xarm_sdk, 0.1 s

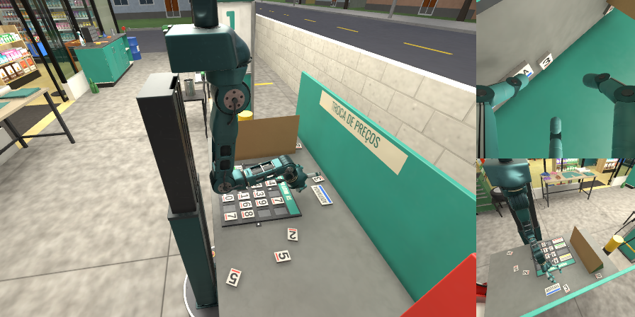R 453 115 90, 77 49 -42, 27 35 90, 87, tips 0 -52 152, 45 26 153, -45 26 153. Base. Camera 21 -645 819, 10 79 -60, 99 -14 -2
arm.set_servo_cartesian([453.3, 114.9, 90.3, 115.3, 8.1, 126.2])
arm.set_gripper_position(502)
arm.move_thumb(0.0, -51.9, 152.3)
arm.move_index(45.0, 26.0, 152.6)
arm.move_middle(-44.9, 25.9, 152.7)
base.move(0.0, 0.0, 0.0)

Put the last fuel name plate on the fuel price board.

arm.set_servo_cartesian([473.6, 104.5, 84.0, 122.6, 23.3, 141.0])
arm.set_gripper_position(503)
arm.move_index(45.2, 26.3, 152.6)
arm.move_middle(-45.1, 25.7, 152.6)
